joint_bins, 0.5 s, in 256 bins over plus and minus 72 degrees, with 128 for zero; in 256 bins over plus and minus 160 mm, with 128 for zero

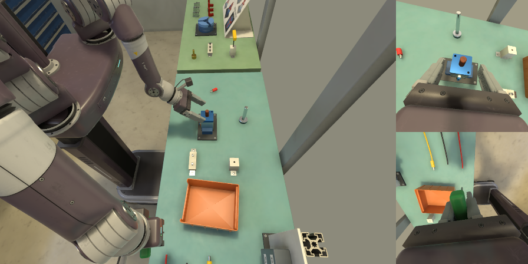R joints 45 26 28 95 0 31 -142, 335 -462 1094, 0 0 -100, -99 -13 0, 24. L joints -39 23 87 62 -134 41 -9, 439 16 973, 74 1 -67, 0 -100 -1, 80. Torso joints 902. Base. Camera 479 -482 1602, -7 53 -85, 100 4 -6

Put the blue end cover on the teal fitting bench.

128 128 128 128 128 128 128 0 133 142 123 117 125 126 126 217 128 128 128 128
